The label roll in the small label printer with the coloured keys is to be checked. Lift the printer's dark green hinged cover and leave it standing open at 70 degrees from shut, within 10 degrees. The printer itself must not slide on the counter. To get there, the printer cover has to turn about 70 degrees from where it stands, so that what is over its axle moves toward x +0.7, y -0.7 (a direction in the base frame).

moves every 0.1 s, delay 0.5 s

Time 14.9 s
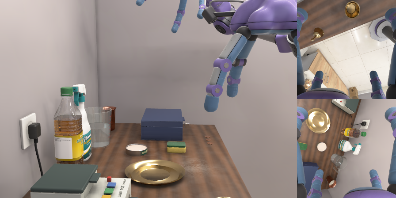C510 R520471512457579456413477544196t500390679i609500679m500609679r391500679 L554523381500600500469500595195t500610679i610500679m500390679r390500679

hold
Rt500509504i495500502m500495502r505500502
Rt500544512i477502509m500477509r523501509
Rt500583508i450504512m499450512r550502512
Rt500610488i439505510m499439510r561503510
Rt500594472i443504503m499444503r556503503
Rt500556474i465502499m500465499r535502499
Rt500521486i489501499m500490499r510501499
Rt500506495i498500499m500497499r503500499
Rt500496503i494498490m500493490r507499490
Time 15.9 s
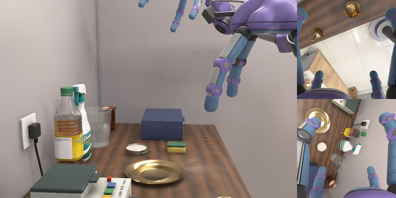C510 R520471512457579456413477544111t500449691i580503689m500580689r420501689 L554523381500600500469500595195t500610679i610500679m500390679r390500679

Rt500487509i490496469m501488469r514497468
Rt500481513i497495448m501496449r505497449
Ri505496453m501503455r495497456
Ri509498472m501496465r488499472
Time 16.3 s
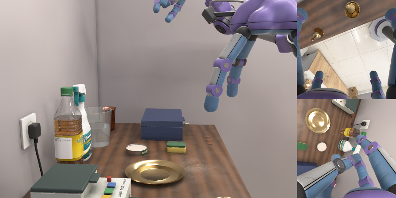C510 R520471512457579456413477544000t500524664i538506690m499538690r461504690 L554523381500600500469500595195t500610679i610500679m500390679r390500679

Rt500492504i505500490m500505491
Rt500494503i503500497m500504496
Rm500504497r498500498
R499502498498501498500t500498501
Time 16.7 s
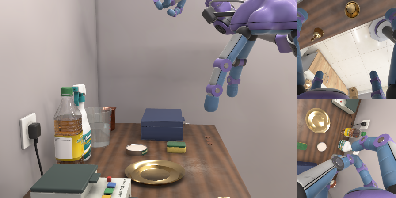C510 R520471512457579456413477544000t500513672i526501651m500530656r476501651 L554523381500600500469500595195t500610679i610500679m500390679r390500679

R496505494496503495500
R493511488493506491500
R490517483489509486500
R486523476485512480500
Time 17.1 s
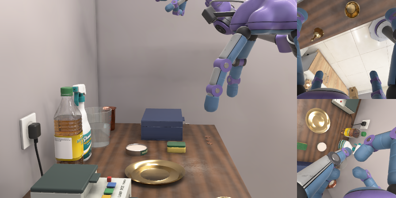C510 R520471512457579456413477544013t500501678i533500632m500533635r466500633 L554523381500600500469500595195t500610679i610500679m500390679r390500679

R483528470482515476500
R483531467481518474500
R482533467481519472500
R482534468482520472500
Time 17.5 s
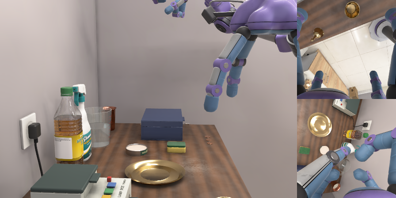C510 R518475508462579452414489551015t500500679i534500632m500535632r465500632 L554523381500600500469500595195t500610679i610500679m500390679r390500679

R483533468483521473500
R483533469483521473500
R483533470483521473500
R484533471483522474500
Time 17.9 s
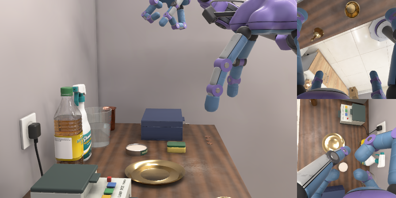C510 R512487495478576439433533566015t500500679i534500632m500535632r465500632 L554523381500600500469500595195t500610679i610500679m500390679r390500679

R485534471482522475500
R488534473481521476500
R491533477481520477500
R495530481481519479500
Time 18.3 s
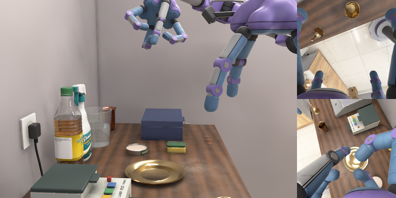C510 R505501481487566426476570567015t500500679i534500632m500535632r465500632 L554523381500600500469500595195t500610679i610500679m500390679r390500679

R497526485483517481500
R499522488484516483500
R500520490484516484500
R500521493483517482500
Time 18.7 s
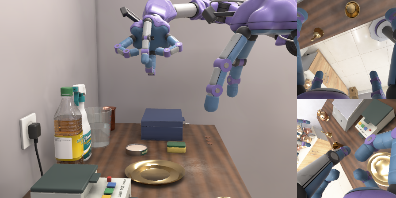C510 R499515469485551415524585547015t500500679i534500632m500535632r465500632 L554523381500600500469500595195t500610679i610500679m500390679r390500679

R500521495483518480500
R501522497482520478500
R502521499481522476500
R501517501484519479500
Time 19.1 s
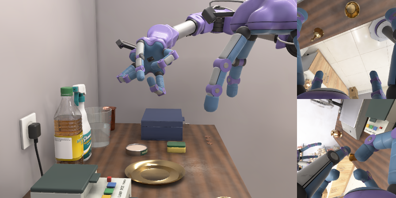C510 R498525463475535410555582516015t500500679i534500632m500535632r465500632 L554523381500600500469500595195t500610679i610500679m500390679r390500679

R501512501488514483500
R501510500490512485500
R501510499490512484500
R502512497488514480500
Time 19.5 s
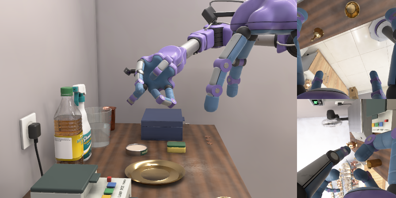C510 R497533462458522412577560478015t500500679i534500632m500535632r465500632 L554523381500600500469500595195t500610679i610500679m500390679r390500679

R503514496486515475500
R503514493485515473500
R501513491485514474500
R499511488486514474500
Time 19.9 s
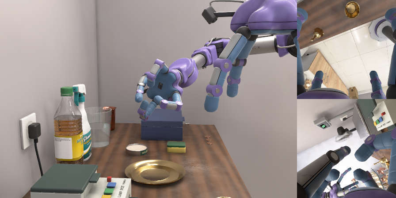C510 R497539462445518419582532451015t500500679i534500632m500535632r465500632 L554523381500600500469500595195t500610679i610500679m500390679r390500679

R497511486486514474500
R496511483486514474500
R494511481487515475500
R492511479487516475500
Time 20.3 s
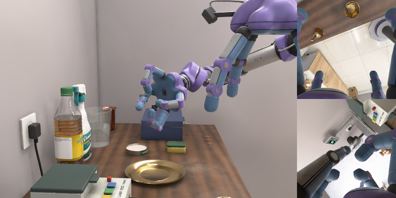C510 R498545460436525427573490432015t500500679i534500632m500535632r465500632 L554523381500600500469500595195t500610679i610500679m500390679r390500679

R491511476487517476500
R491511474488518477500
R492511471488520478500
R493511469488522479500
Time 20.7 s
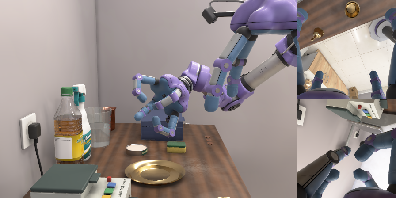C510 R496550454433535434547451426015t500500679i534500632m500535632r465500632 L554523381500600500469500595195t500610679i610500679m500390679r390500679

R495512466488525480500
R497512464488527481500
R499511464490527483500
R500510466492526486500
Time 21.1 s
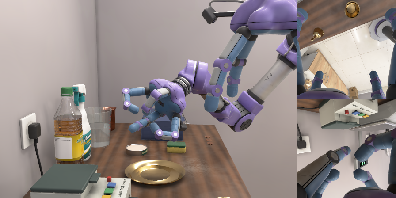C510 R492555444433547443507427432015t500500679i534500632m500535632r465500632 L554523381500600500469500595195t500610679i610500679m500390679r390500679

R500509471494523490500
R500508476496518493500
R500506484497513496500
R500503490498508498500
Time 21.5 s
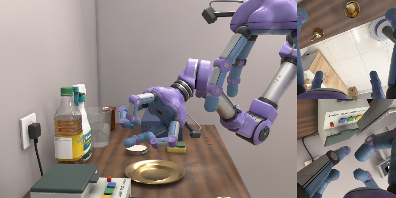C510 R491560430431558457462421452015t500500679i534500632m500535632r465500632 L554523381500600500469500595195t500610679i610500679m500390679r390500679

R500502495499504499500
hold
hold
hold
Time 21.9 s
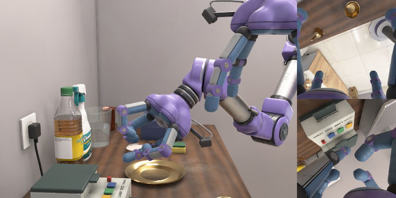C510 R491564418430566472439425474015t500500679i534500632m500535632r465500632 L554523381500600500469500595195t500610679i610500679m500390679r390500679

hold
hold
R499500501
hold
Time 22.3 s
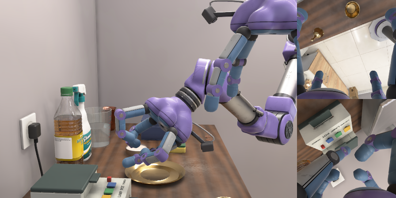C510 R491565416429566475437425479015t500500679i534500632m500535632r465500632 L554523381500600500469500595195t500610679i610500679m500390679r390500679

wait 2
R496505497501500499500
R491510495501500498500
R485515497502500496500
R482518503502500495500
R480518505502499494500
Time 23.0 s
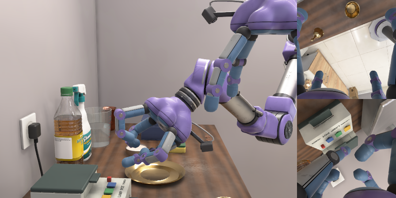C510 R491565417429566475437425479015t500500679i534500632m500535632r465500632 L554523381500600500469500595195t500610679i610500679m500390679r390500679

R481518504502499494500
R482514503502500495500
R485512502501500497500
R488508502500500498500
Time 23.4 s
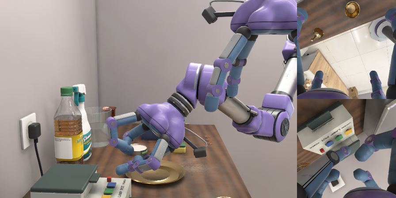C510 R485571416433570477433429477015t500500679i534500632m500535632r465500632 L554523381500600500469500595195t500610679i610500679m500390679r390500679

R491506501
R493503501500500499500
R494501501
R496496501500500501500
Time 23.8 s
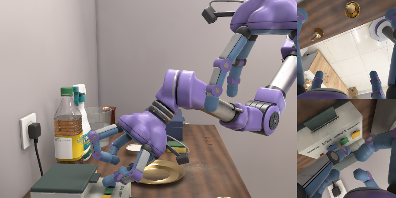C510 R477578417438576479429435475015t500500679i534500632m500535632r465500632 L554523381500600500469500595195t500610679i610500679m500390679r390500679

R499494500
R501490500499500501500
R500487500499500502500
R499484500499500503500
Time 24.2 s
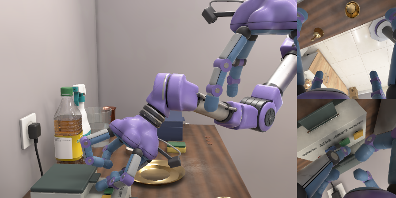C510 R474579418439577479428436475015t500500679i534500632m500535632r465500632 L554523381500600500469500595195t500610679i610500679m500390679r390500679

R498481500499500503500
R496478500499500504500
R493476501499500504500
R491476501499500504500t500501499
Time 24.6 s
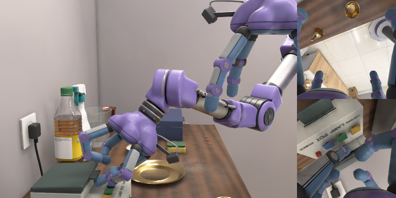C510 R474575418438575478429434475016t500500679i534500632m500535632r465500632 L554523381500600500469500595195t500610679i610500679m500390679r390500679

R489476501498500504500
R487477501498500504500
R486479501499500504500
R484481501499500505500
